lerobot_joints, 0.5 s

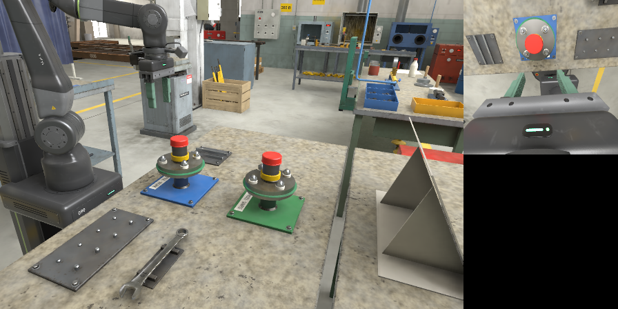R joints -31 2 96 0 82 30, 364 109 292, 1 0 -100, 2 -100 0, 66. Torso joints 462. Base. Camera 910 -653 523, -35 85 -40, 92 39 3
{"j1.pos": -31.4, "j2.pos": 1.9, "j3.pos": 95.8, "j4.pos": 0.0, "j5.pos": 81.8, "j6.pos": 30.0, "grip.pos": 60, "t1.pos": 461.5, "forward.pos": 0.0, "left.pos": 0.0, "turn_left.pos": 0.0}

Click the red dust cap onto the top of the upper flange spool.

{"j1.pos": -32.1, "j2.pos": -0.6, "j3.pos": 99.5, "j4.pos": 0.1, "j5.pos": 80.9, "j6.pos": 30.8, "grip.pos": 60, "t1.pos": 461.5, "forward.pos": -0.1, "left.pos": 0.1, "turn_left.pos": 0.0}
